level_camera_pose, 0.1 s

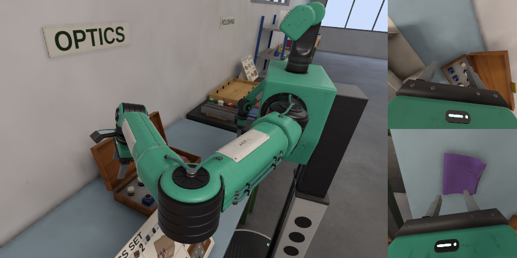R 336 748 1310, -3 100 -3, -19 -4 -98, 56. L -220 497 622, -29 95 10, -41 -22 88, 74. Base. Camera 829, 3 48 88, 100 -6 0
R584687578497600497481496402056 L445624406471595510459478588074 B500500500

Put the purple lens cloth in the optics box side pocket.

R588690577498600498467497406056
